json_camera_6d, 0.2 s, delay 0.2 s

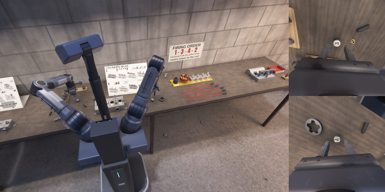R 79 3 1427, 3 74 68, -73 47 -49, 50. L -662 10 1440, 2 74 67, 34 63 -70, 50. Base. Camera 1037, -2 -73 -68
{"right": {"position": [0.079, 0.003, 1.427], "rotation": [0.680, 0.483, -0.552, -0.733, 0.474, -0.489], "gripper": 0.050}, "left": {"position": [-0.662, 0.010, 1.440], "rotation": [0.941, -0.240, 0.238, 0.337, 0.628, -0.702], "gripper": 0.050}, "base": [0.000, 0.000, 0.000]}

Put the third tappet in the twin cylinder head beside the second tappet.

{"right": {"position": [0.080, 0.003, 1.428], "rotation": [0.680, 0.483, -0.551, -0.733, 0.473, -0.489], "gripper": 0.050}, "left": {"position": [-0.661, 0.015, 1.445], "rotation": [0.941, -0.241, 0.237, 0.337, 0.630, -0.699], "gripper": 0.050}, "base": [0.000, 0.000, 0.000]}
